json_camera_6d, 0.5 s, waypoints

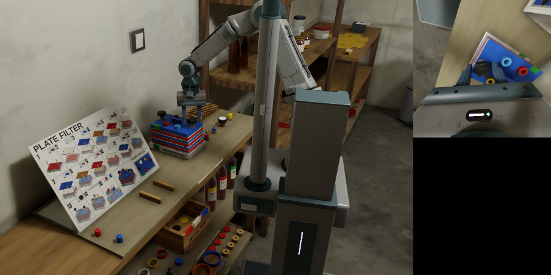R -59 -69 1529, 1 88 48, -100 5 -6, 46. Base. Camera 833, 0 -88 -48
{"arm": {"position": [-0.059, -0.069, 1.529], "rotation": [0.079, 0.479, -0.874, -0.997, 0.051, -0.063], "gripper": 0.046}, "base": [0.000, 0.000, 0.000]}

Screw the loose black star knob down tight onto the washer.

{"arm": {"position": [-0.058, -0.070, 1.528], "rotation": [0.440, 0.423, -0.792, -0.898, 0.223, -0.379], "gripper": 0.000}, "base": [0.000, 0.000, 0.000]}
